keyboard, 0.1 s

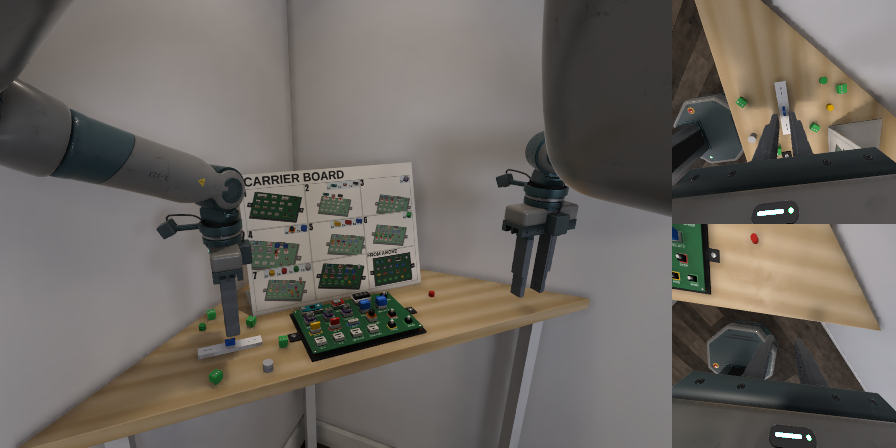R 370 352 645, 0 100 0, 93 0 36, 40. L -193 398 590, 0 100 0, -34 0 94, 18. Base. Camera 449, 0 32 95, 100 0 0

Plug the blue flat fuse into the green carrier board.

-
